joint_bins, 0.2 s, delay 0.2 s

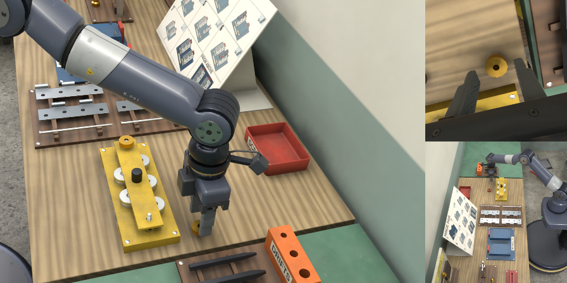R joints 30 65 44 0 71 -30, 603 -313 37, -1 0 -100, 0 -100 0, 46. Torso joints 464. Base. Camera 367 -879 719, 30 71 -64, 95 -31 10

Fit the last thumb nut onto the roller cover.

128 129 129 129 125 127 16 128 128 128 128
